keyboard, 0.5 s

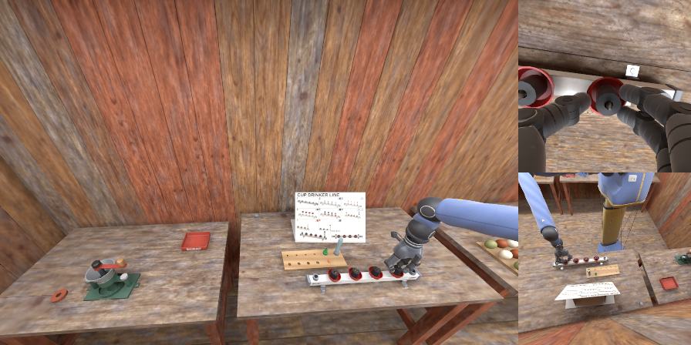R 639 787 480, 6 100 2, 99 -6 14, 33, tips 0 -28 177, 15 27 178, -15 27 178. Base. Camera 886, 0 49 87, 100 1 0

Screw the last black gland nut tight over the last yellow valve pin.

> d2 f1 e2 x10 thumb 0 5 0 index 0 -4 1 middle 0 -7 0
